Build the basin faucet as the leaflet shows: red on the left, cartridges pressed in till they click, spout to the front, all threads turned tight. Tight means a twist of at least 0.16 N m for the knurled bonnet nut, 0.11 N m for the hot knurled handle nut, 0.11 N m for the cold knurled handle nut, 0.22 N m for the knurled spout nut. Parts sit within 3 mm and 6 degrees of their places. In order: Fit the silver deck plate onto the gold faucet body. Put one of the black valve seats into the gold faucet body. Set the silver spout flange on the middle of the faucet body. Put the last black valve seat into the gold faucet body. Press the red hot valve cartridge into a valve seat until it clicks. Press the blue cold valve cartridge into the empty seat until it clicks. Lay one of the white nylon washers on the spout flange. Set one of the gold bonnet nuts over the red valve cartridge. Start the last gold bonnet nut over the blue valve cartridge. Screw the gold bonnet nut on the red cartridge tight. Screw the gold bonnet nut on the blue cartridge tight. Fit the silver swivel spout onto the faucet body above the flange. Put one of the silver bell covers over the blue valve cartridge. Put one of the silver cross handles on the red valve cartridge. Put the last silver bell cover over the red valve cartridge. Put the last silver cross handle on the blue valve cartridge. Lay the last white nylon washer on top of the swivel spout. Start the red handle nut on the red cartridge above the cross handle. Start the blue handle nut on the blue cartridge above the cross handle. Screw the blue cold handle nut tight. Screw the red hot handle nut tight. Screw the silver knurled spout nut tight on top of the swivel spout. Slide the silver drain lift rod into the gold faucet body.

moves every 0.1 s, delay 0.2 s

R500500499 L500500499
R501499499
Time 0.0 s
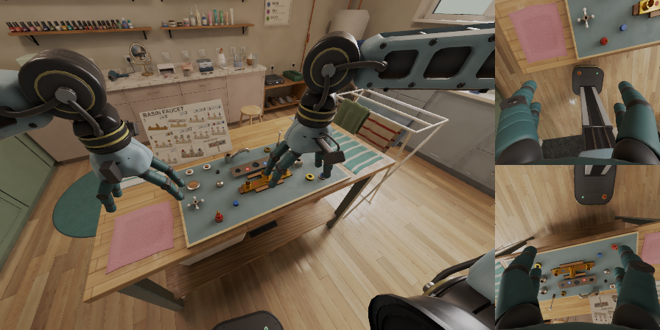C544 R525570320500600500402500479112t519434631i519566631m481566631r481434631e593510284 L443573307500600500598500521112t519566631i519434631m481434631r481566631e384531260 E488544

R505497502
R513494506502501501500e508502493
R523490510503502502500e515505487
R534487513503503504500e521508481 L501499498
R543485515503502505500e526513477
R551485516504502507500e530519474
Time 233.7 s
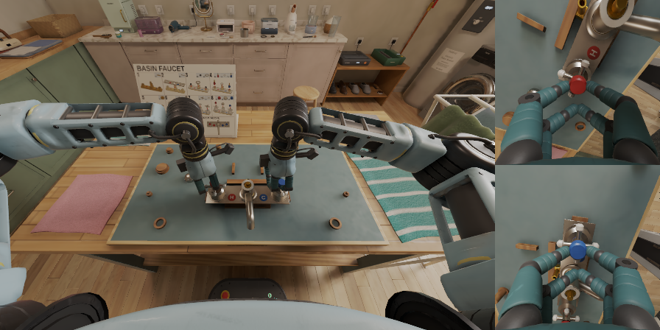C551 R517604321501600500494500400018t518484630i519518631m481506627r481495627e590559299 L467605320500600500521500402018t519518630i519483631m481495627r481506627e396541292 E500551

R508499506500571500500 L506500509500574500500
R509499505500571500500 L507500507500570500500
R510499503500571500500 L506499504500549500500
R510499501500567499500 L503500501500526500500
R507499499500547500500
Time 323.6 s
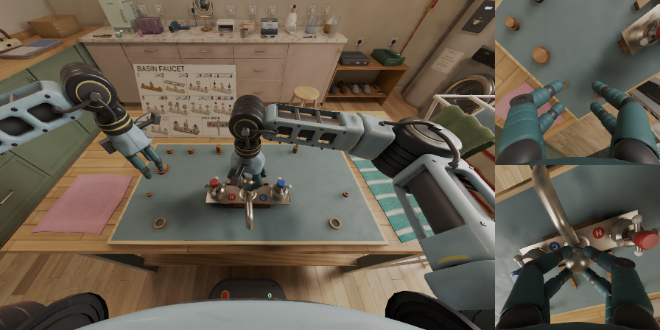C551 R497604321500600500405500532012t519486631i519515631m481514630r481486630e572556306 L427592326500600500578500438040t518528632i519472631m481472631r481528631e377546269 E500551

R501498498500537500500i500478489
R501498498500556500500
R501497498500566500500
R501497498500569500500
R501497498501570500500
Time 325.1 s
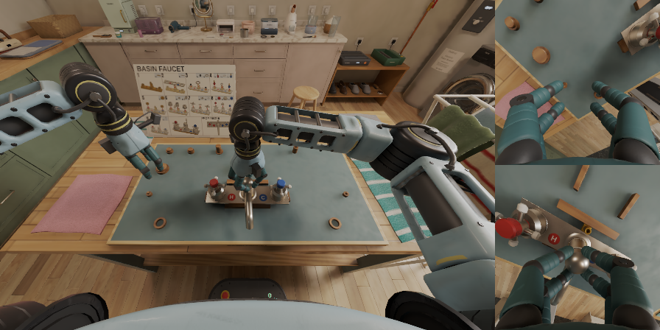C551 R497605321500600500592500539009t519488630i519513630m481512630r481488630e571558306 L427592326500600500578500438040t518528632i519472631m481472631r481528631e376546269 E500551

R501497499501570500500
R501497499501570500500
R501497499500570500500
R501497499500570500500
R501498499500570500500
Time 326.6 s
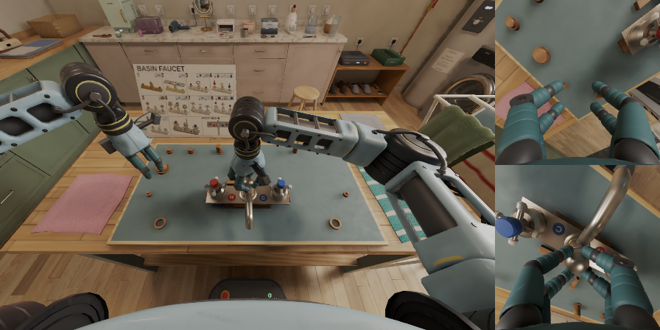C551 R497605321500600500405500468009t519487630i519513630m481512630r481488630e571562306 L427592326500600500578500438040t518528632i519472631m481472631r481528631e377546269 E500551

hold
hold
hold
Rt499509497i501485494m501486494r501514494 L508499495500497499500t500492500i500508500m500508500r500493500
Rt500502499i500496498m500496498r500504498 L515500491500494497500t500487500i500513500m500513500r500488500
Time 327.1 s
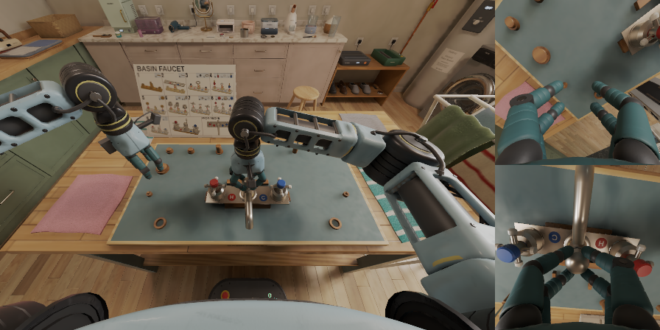C551 R497605321500600499401500488009t519487630i519513630m481512630r481488630e571562306 L427592326500600500578500438040t518528632i519472631m481472631r481528631e377546269 E500551

Rt500499500i500501500m500501500r500499500 L522502487499488494500t500487500i500513500m500513500r500488500
Rt500497500i500503500m500503500r500497500 L526505484497483491500t501496499i500505499m500505499r500496499
Rt500495500i500505500m500505500r500495500 L526506484496480489500t501491497i500512496m500512496r500488496
R501498498500496500500t499492500i500508500m500509500r500492500 L525506485496478488500t500496499i500504499m500504499r500496499
R502499498500477500500t499491500i500508500m500510500r500491500 L523506486495478488500t500491497i500512496m500512496r500489496
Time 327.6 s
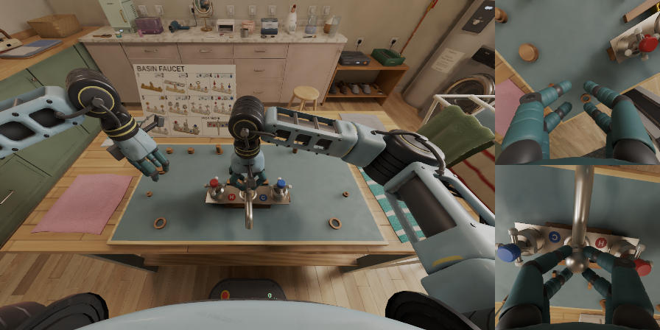C551 R497605321500600500401500487015t520485630i519516631m481515630r481485630e570562306 L434593322508600499586493450016t518516631i519484631m481484631r481518631e377546269 E500551

R501500498500454500500t499494501i500505501m500506501r500493501 L522506487494478488500t500490496i500516493m500515493r500485494
R501500499500438500500t499498501r500497501 L520506488493478489500t500503501i500497502m500497502r500502502
R501500500500432500500 L519505489492478489500i500492503
R501500499500430500500t500501500i500499500r500501500 L519505489492478489500
R501500499500429500500 L519505489491479489500
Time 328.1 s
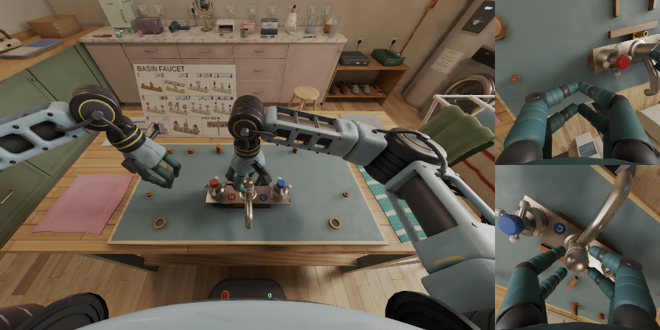C551 R497605321500600500421500439032t518476631i519524631m481523631r481476631e571561306 L444596317525597496595475482000t519509629i519493629m481493628r481508629e375548267 E500551

R501499498500429500500 L518505489490479489500
R501499499500429500500 L517505489490479489500
R501499499500429500500 L517505489489480489500m500499500
R501500499500429500500 L517505490488480490500
R501500499500430500500 L517505490487481490500
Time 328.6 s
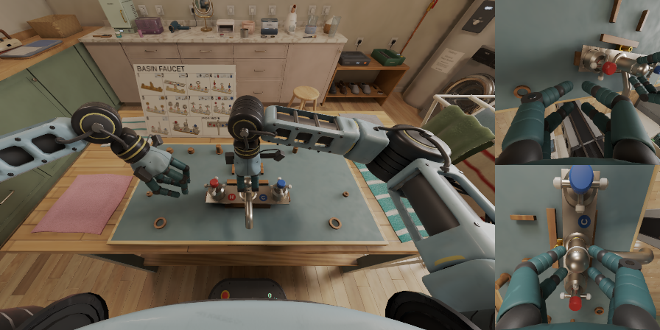C551 R497605321501600500514500401030t519477631i519523631m481523631r481477631e571560306 L452599313542590494590459517011t519513631i519486631m481487631r481514631e374551264 E500551

R502499499500430500500 L517505490487481490500
R502499499500429501500 L517505489486481490500
R501499499500429501500 L517505489486482490500
R501499499500429500500 L518505489485482490500
R501499499500429500500 L518505489485483490500
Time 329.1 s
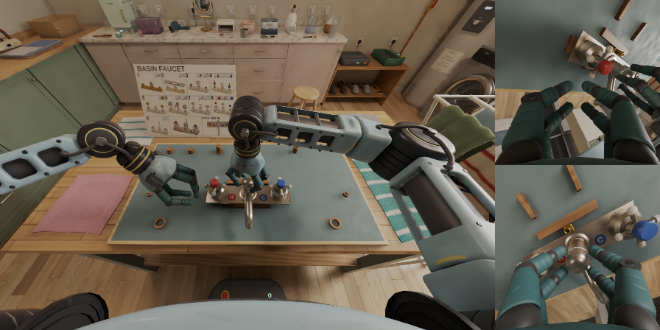C551 R497605321500600500597500474030t519477631i519523631m481523631r481477631e571558306 L460601308559580491571454552011t519513631i519486631m481486631r481514631e373553260 E500551

R501500499500429500500 L518505490484483490500
R501500499500430500500 L518505490483484490500
R501500499500430500500 L518506489482484491500
R501499499500433501500 L519506488482485491500
R501499499500452501500 L520506488481485491500
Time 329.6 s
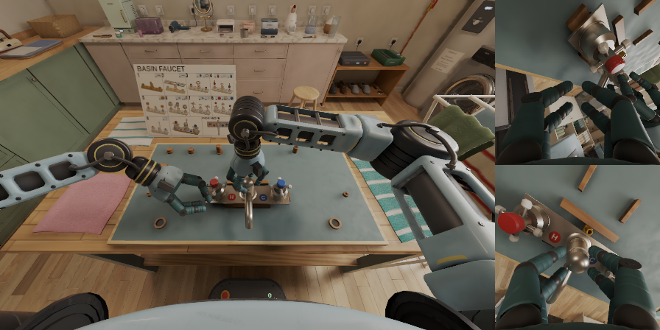C551 R497605321500600501570500571030t519477631i519523631m481523631r481477631e571557306 L468603304572568489549461578011t519513631i519486631m481486631r481514631e372555259 E500551

L521506488481486491500e501504504
L522506487480487491500e502502507
R501500499500498500500 L523507486480487491500e503505507
L526508485480488491500
L527509484481489491500
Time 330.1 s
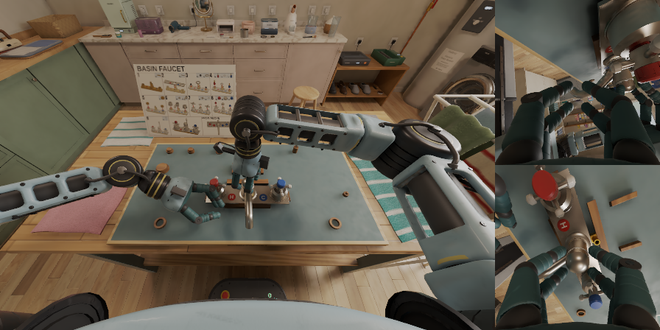C551 R497604321499600500535500594030t519477631i519523631m481523631r481477631e572557306 L477606299583554487527482595011t519513631i519486631m481486631r481514631e373557261 E500551

L524510486485492494500
L518510489491495496500
R501499499 L513507494496498498500
L509504497
L508501498
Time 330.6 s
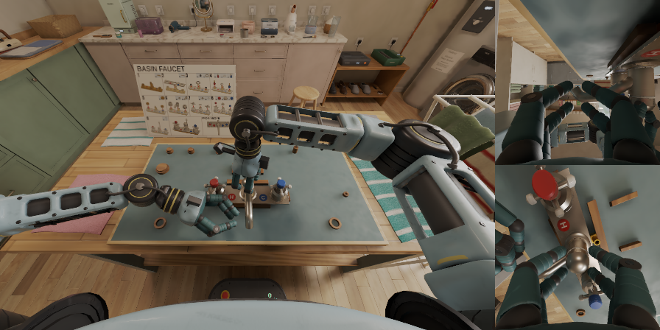C551 R497605321499600500535500594030t519477631i519523631m481523631r481477631e572557306 L486610294589544487515499599011t519513631i519486631m481486631r481514631e375561265 E500551

L508500499
L507499499
L506499499
hold
hold
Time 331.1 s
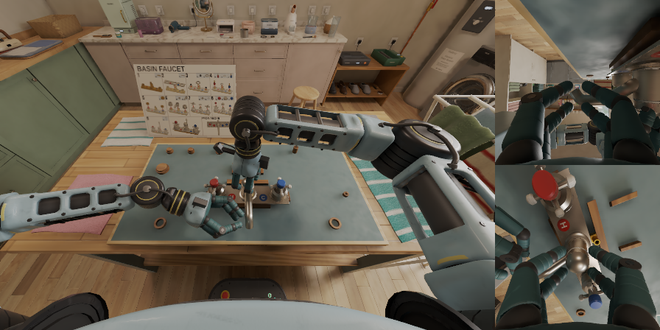C551 R497605321499600500535500594030t519477631i519523631m481523631r481477631e572557306 L489610294589544487515500599011t519513631i519486631m481486631r481514631e376562268 E500551

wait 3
R501500499
R500501499 L500500499
hold
hold
R501500499 L501500499
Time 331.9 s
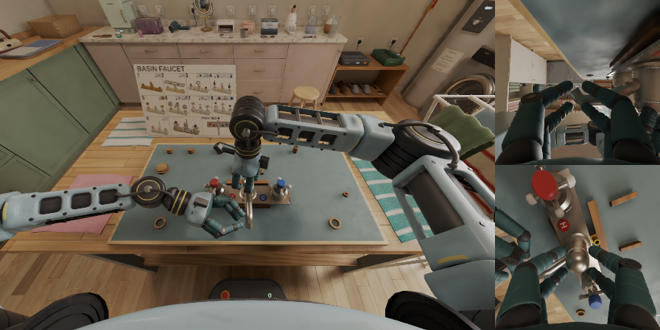C551 R497605321499600500535500594030t519477631i519523631m481523631r481477631e572557306 L489610294589544487515500599011t519513631i519486631m481486631r481514631e376562268 E500551

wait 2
Rt500512500i500488500m500488500r500512500
hold
Rt500506500i500494500m500494500r500506500
Rt500507497i500488495m500488495r500512495
Rt500515492i500475487m500474487r500525487
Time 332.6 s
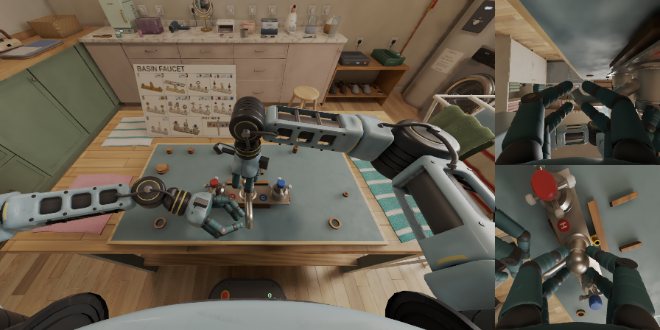C551 R497605321499600500535500594013t519486631i519515632m481516632r481484631e572557306 L489610294589544487515500599011t519513631i519486631m481486631r481514631e376562268 E500551

Rt500523487i500465477m500464477r500535478
R501498499500512500500t500524486i500465476m500463475r500536475
R501498499500533500500i500466476m500463474r500537474
R501497498500551500500i500467475
R501497498500561500500i500467476
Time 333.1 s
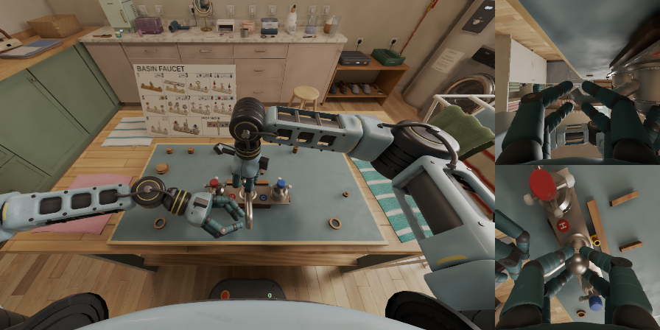C551 R497606321500600500542500591001t520492628i519509629m481512630r481487630e572557306 L489610294589544487515500599011t519513631i519486631m481486631r481514631e376562267 E500551

R500497498501565501500t498518489
R500497498501566501500
R500497498501566501500t498517490i500468477m500465476r500536476
R500497498501566500500
R500497499501566500500
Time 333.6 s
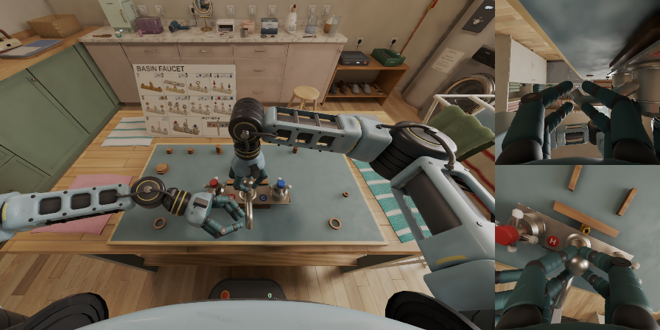C551 R497606321500600500597500523000t521493627i519509629m481512630r481487630e571558306 L489610294589544487515500599011t519513631i519486631m481486631r481514631e376562267 E500551

R499497499501566500500
R499497499501566500500
R499497499501566500500t498516490i500469478m500466477r500535476
R499497500501566500500
R499497500501566500500e498505500 Lr500501500
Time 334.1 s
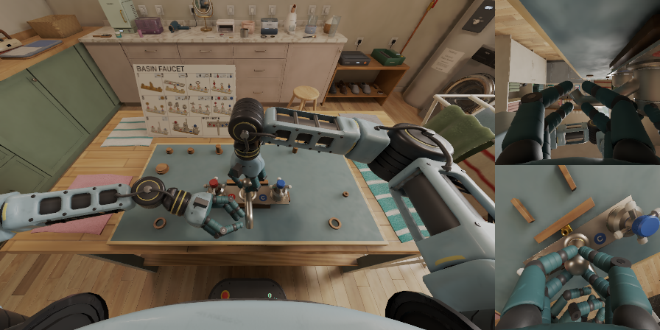C551 R497606321501600500573499432000t521493627i519509629m481512630r481487630e571559306 L489610294589544487515500599011t519513631i519486631m481486631r481513631e376562267 E500551

R499497500501562500500
R499497500501554499500
R499497500501546499500t498518489i500469477m500464475r500535476
R500496500501538499500
R500496500501533499500 Lr500502501
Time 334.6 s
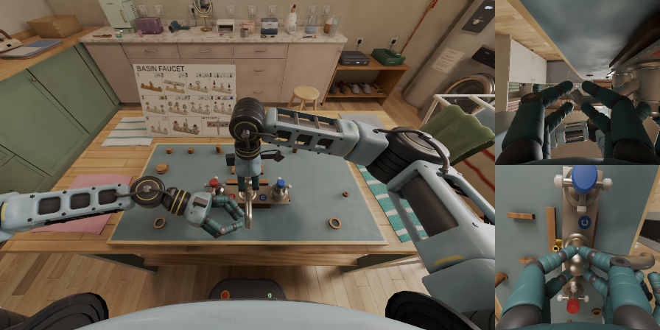C551 R497606321500600499494499400000t520492628i519508629m481511629r481490629e571561306 L489610294589544487515500599011t519513631i519486631m481486631r481513630e376562267 E500551

R500496500500528499500
R500496500500523499500 Lr500503502
R500496500500518500500 Lr500504502
R500496500500514500500
R499496500500512499500 Lr500505503
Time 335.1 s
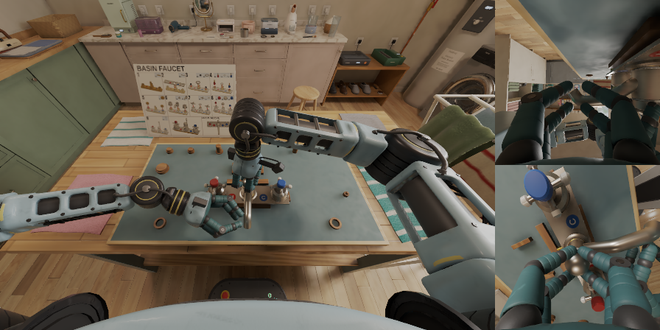C551 R497606321500600500456500410000t520492628i519508629m481511629r481490629e571562306 L489610294589543487514500599011t519513631i519486631m481486631r481512630e376562267 E500551

R499496500500511499500
R500496500500511499500 Lr500506503
R500496500500512500500m500467477r500532478
R501499499500500500500 L501499499500500500500r500507503
hold
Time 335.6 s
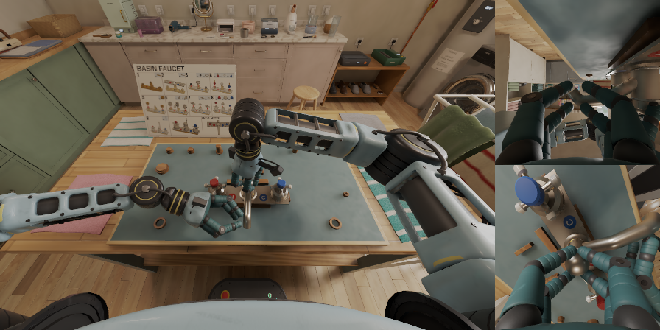C551 R497606321500600500449500414000t520492628i519508629m481511629r481490629e571562306 L489610294589543487514500599011t519513631i519486631m481486631r481512630e376562267 E500551

Lr500507503
Lr500507503
hold
Rt499518490i500469478 L501500499t500505500i500495500m500495500r500511502
Rt499512494i500477485m500475485r500525485 L496500499t500507500i500494500m500494500r500514501
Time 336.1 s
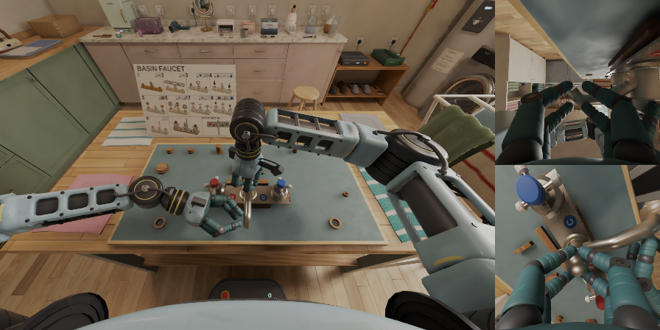C551 R497606321500600500452500412000t520492628i519508629m481510629r481490629e571562306 L488610294589543487514500599011t519513631i519486631m481486631r481514632e376562267 E500551

Rt499498500i500496496m500494496r500506496 L489500500500500501500r500514501
Rt499487503i500512502m500510502r500490502 L479497505501500505500
Rt499485503i500516502m500513502r500486502 L470492511502500509500r500498498
R502492499t499484503i500517503m500514502r500485503 L464488516502500514500r500494498
R503485500t498491502i500515502m500513502r500486502 L462486519503500517500r500493498
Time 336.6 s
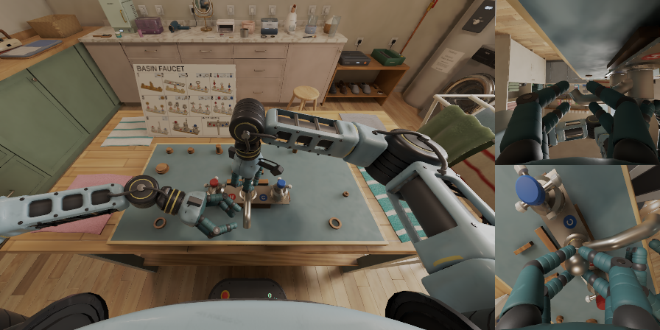C551 R497606321500600500451500413009t520486629i519511629m481513629r481488629e571562306 L483609295588546488514499599024t519520631i519480631m481480631r481527633e373559262 E500551

R509477508500500500500t499498501i500506501m500504501r500494501 L462486521503500521500
R516472517t499502500i500499500m500499500r500501500e508476500 L462485522503500523500
R525470529500499500500e515473498 L462485523503500525500r500499500
R532472538500498500500 L462485522504500527500
R538479544500498500500 L462485522504500528500
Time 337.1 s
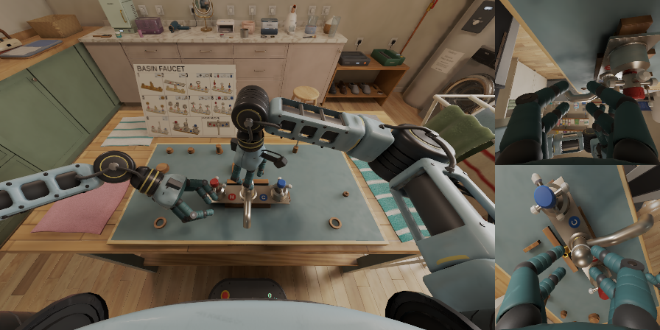C551 R499599324500600500450500413035t519475632i519526631m481525632r481474631e573558306 L468605303575566490514499599024t519520631i519480631m481480631r481521631e372555258 E500551

R541486547500497500500 L463485522504500528500
R542492548501497500500 L463485522504500528500
R542496549501497500500 L463485522504500527500
R542499549501497499500 L462485522504500526500
R543500549501497499500 L462485522504500525500e508486517
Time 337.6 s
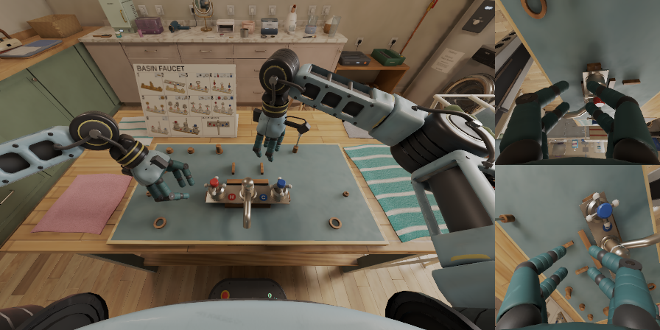C551 R516591345500600499454499411031t518477631i519523631m481523631r481477631e579551304 L449599314541591495515499599024t519520631i519480631m481480631r481520631e373550262 E500551

R543501549501497499500 L462486521504500523500
R542502548 L464487520503500520500
R538503544502498499500 L470489517502500516500
R533504539502498499500 L477491513502500511500
R525506529 L484494508501500507500
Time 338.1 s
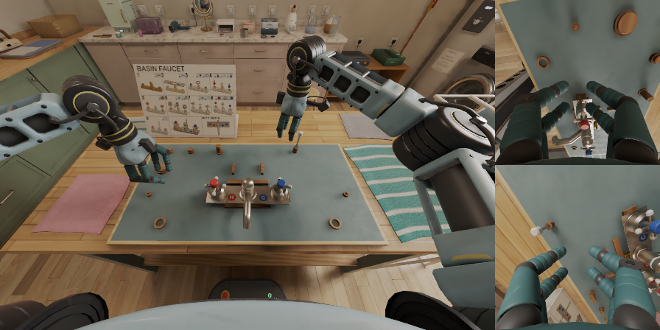C551 R534591366500600498458498409030t518477631i519523631m481523631r481477631e576549305 L432593323509600499515499599024t519520631i519480631m481480631r481520631e376546267 E500551

R518507519 L491496504501500504500
R510507510 L496497502
R505506504 L499498500
hold
hold
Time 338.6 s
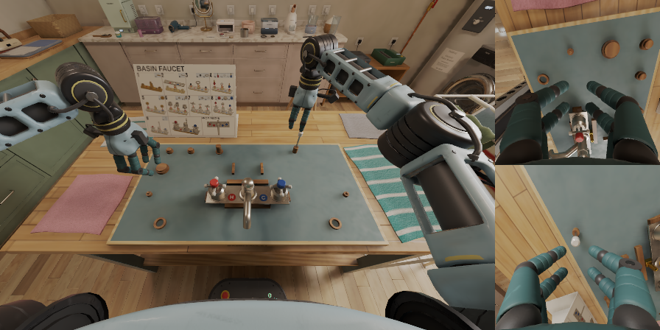C551 R542594377500600499459499409030t518477631i519523631m481523631r481477631e571549306 L426592326501600501515499599024t519520631i519480631m481480631r481520631e376545268 E500551

hold
hold
hold
R500508498
R499516498500499500500
R499521497
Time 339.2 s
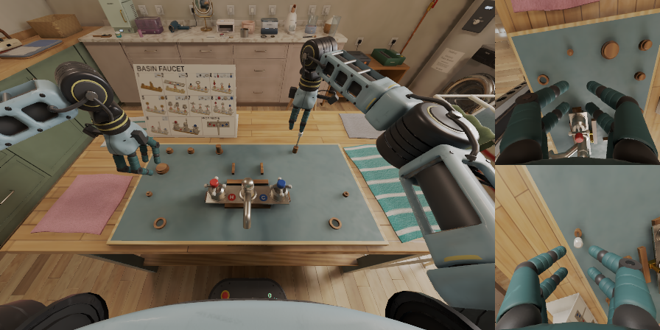C551 R543594377501600500459500409030t518477631i519523631m481523631r481477631e571549306 L426591326501600501515499599024t519520631i519480631m481480631r481520631e376545268 E500551

R500521498t500506500i500494500m500494500r500506500
R501517498t500512500i500488500m500488500r500512500
R501511498t500512500i500488500m500488500r500512500
Rt500504498i500494498m500494498r500506498
Rt500506497i500489496m500490496r500510496
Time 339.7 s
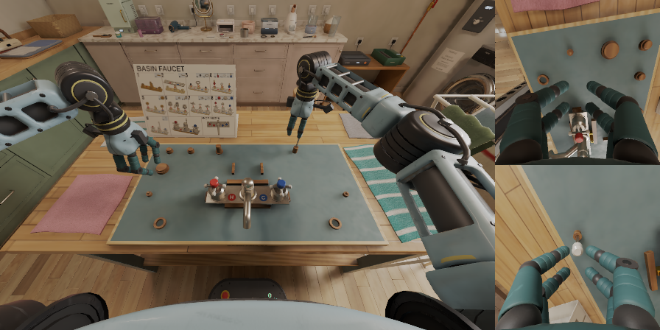C551 R542603377501600500460500408013t518486631i519515631m481515631r481485631e572553306 L426591326501600501515499599024t519520631i519480631m481480631r481520631e376545268 E500551

Rt500510495i500484492m500486493r500514493
hold
Ri500485494
Rm500493497
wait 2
R500493499
R500486499
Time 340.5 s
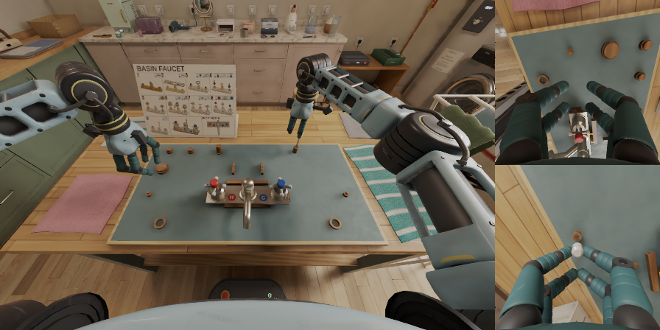C551 R542603377501600500460500408010t518487630i519513630m481506628r481494628e572553306 L426591326501600501515499599024t519520631i519480631m481480631r481520631e376545268 E500551

R500478498
R500473497
R496473494
R490477489
R479484479500498500500
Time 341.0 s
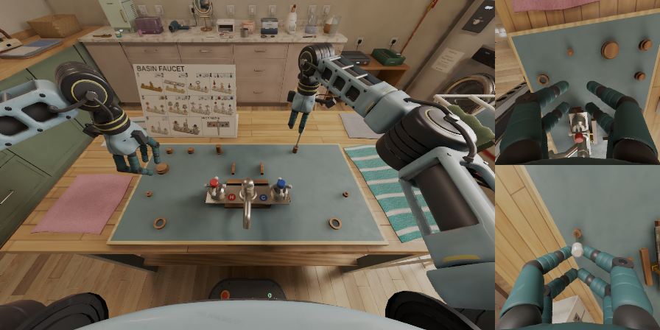C551 R542595376501600500460500408010t518487630i519513631m481506628r481494628e572550306 L426591326501600501515499599024t519520631i519480631m481480631r481520631e376545268 E500551

R469490470500497500500
R460494462500496500500
R456495458499495500500
R453496456499494500500
R452496456499494500500
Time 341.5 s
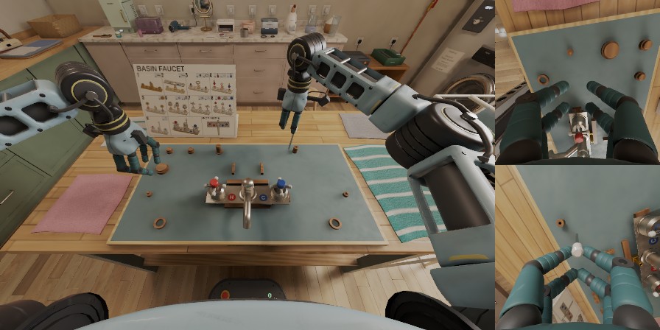C551 R528590364501600501464501407010t518487630i519513631m481506628r481494628e575549305 L426591326501600501515499599024t519520631i519480631m481480631r481520631e376545268 E500551

R451496455499494500500
R451496455499494500500
R452495455499494501500e481494504
R453495456499494501500e478490504
R457497460499495501500e479492503
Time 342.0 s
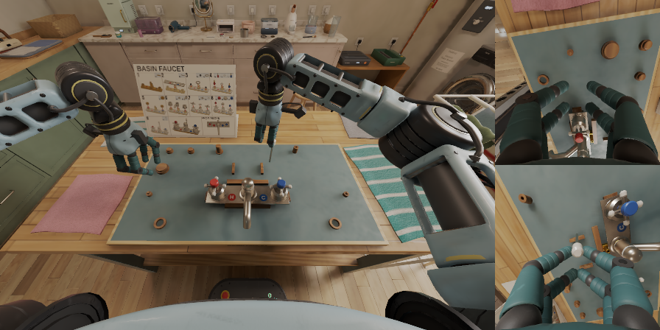C551 R509589348502600501471501404010t518487630i519513631m481506628r481494628e572549306 L426592327501600501515499599024t519520631i519480631m481480631r481520631e376545268 E500551

R463499465499496500500e477494503
R474504475
R485509485
R494509492
R499507496
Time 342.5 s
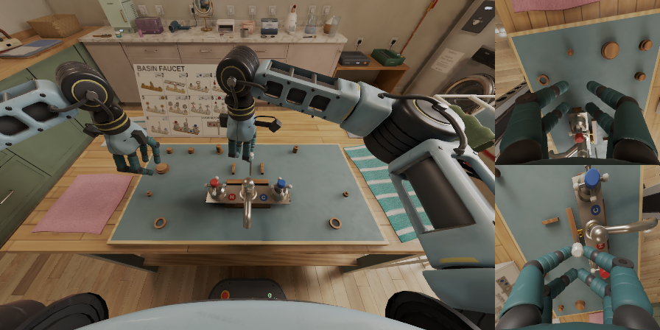C551 R493589333502600500477501403010t518487630i519513631m481506628r481494628e563546307 L426591327501600501515499599024t519520631i519480631m481480631r481520631e377545268 E500551

R501504498
hold
hold
hold
hold
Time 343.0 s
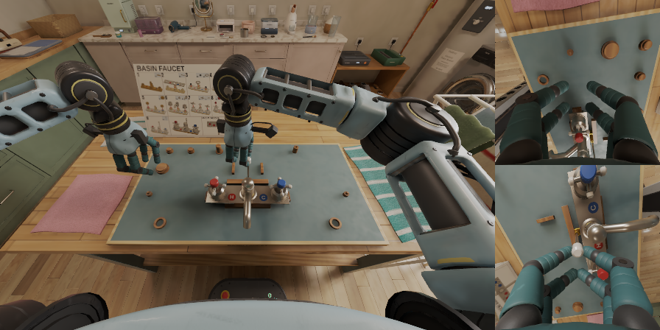C551 R492591332502600500477500403010t518487630i519513631m481506628r481494628e563547307 L426591327501600501515499599024t519520631i519480631m481480631r481520631e376545268 E500551

R501500500499500501500
R500502500
R500503499
R500503499
R501502499
hold
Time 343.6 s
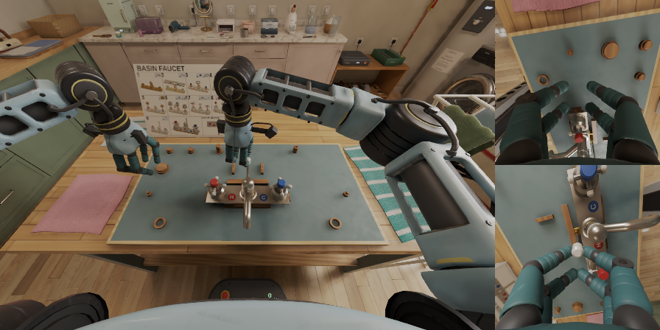C551 R492592333501600499477499403010t518487630i519513631m481506628r481494628e563548307 L426591327501600501515499599024t519520631i519480631m481480631r481520631e376545268 E500551

hold
R501500499
R501500498
hold
R502500498
hold
R502500500
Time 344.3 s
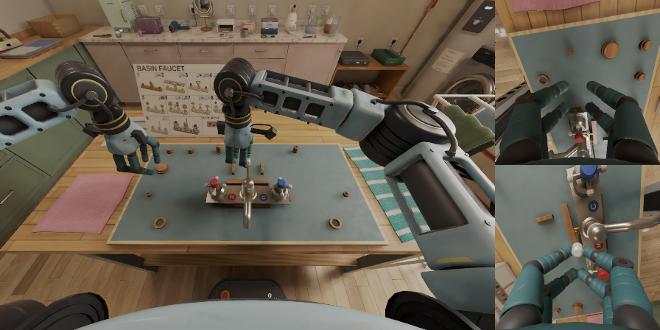C551 R492593333501600499477499403010t518487630i519513631m481506628r481494628e563548308 L426591327501600501515499599024t519520631i519480631m481480631r481520631e376545268 E500551

R501501500
hold
R500502499t500509497i500484493
R501503498
R501505498
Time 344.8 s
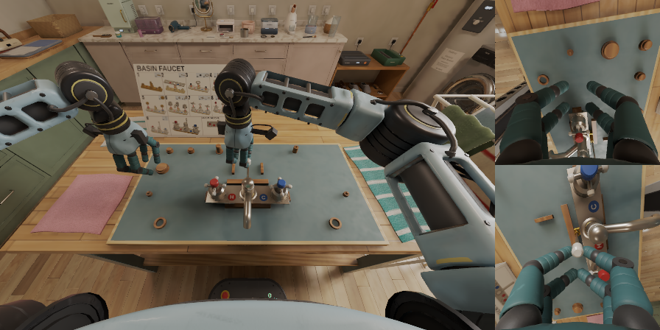C551 R492593333501600499477499403010t518487630i519513631m481506628r481494628e563549308 L426591327501600501515499599024t519520631i519480631m481480631r481520631e376545268 E500551

R501506499
R501506499
R501506499
R501506498
R501506499
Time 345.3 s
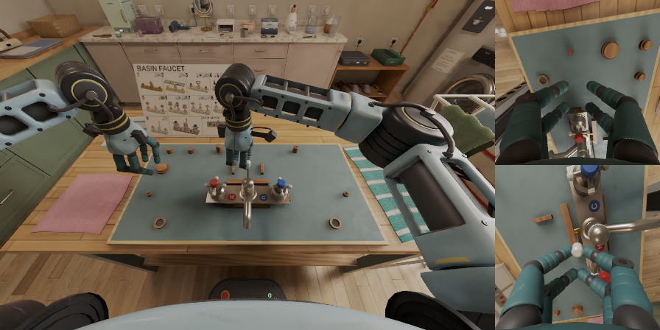C551 R492595333501600499477499403010t518487630i519513630m481506628r481494628e563549308 L426591327501600501515499599024t519520631i519480631m481480631r481520631e376545268 E500551

R501506499
R501506499
R501505499
hold
hold
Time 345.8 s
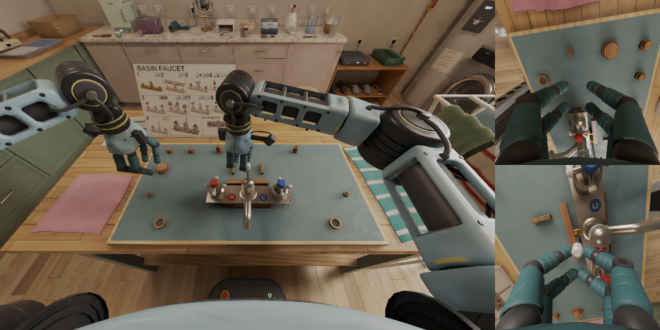C551 R492599333501600499477499403010t518487630i519513630m481506628r481494628e563551308 L426591327501600501515499599024t519520631i519480631m481480631r481520631e376545268 E500551

hold
Rt500505499i500492497m500496499r500504499
Rt500501500i500501500m500499500r500499500
Rt500498500i500502500m500502500r500498500
Rt500496500i500504500m500504500r500496500
Rt500493500i500506500m500509501r500492501
Rt500493500i500506500m500510502r500490502
Rt500496500i500504500m500510502r500491502
R501500498m500507502r500493502
